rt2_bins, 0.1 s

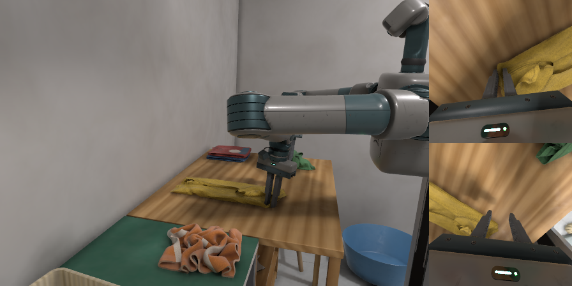R 437 -160 852, 5 11 -99, -92 -37 -9, 51. L 447 61 775, 9 -3 -100, 92 -37 10, 15. Base. Camera 334 1135 1254, 28 -93 -24, -96 -29 1

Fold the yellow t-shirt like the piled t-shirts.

0 128 128 128 128 128 128 154 128 128 128 128 128 128 218 128 128 128
